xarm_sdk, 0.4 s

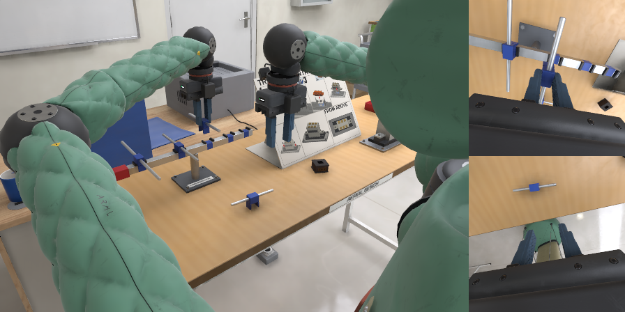R 465 -324 221, 1 0 -100, -28 -96 0, 40. L 735 -358 193, -1 1 -100, -28 -96 -1, 19. Base. Camera 103 304 560, 55 -69 -47, -79 -61 -2
right.set_servo_cartesian([465.0, -324.0, 220.8, -179.8, -0.5, -16.3])
right.set_gripper_position(307)
left.set_servo_cartesian([735.1, -358.0, 192.9, -179.7, 0.4, -16.3])
left.set_gripper_position(145)
base.move(0.0, 0.0, 0.0)

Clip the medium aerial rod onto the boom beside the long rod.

right.set_servo_cartesian([465.4, -322.7, 221.0, -179.9, -0.5, -16.3])
left.set_servo_cartesian([738.9, -373.5, 192.8, -179.9, 0.1, -16.4])
left.set_gripper_position(0)
base.move(0.1, -0.1, 0.0)
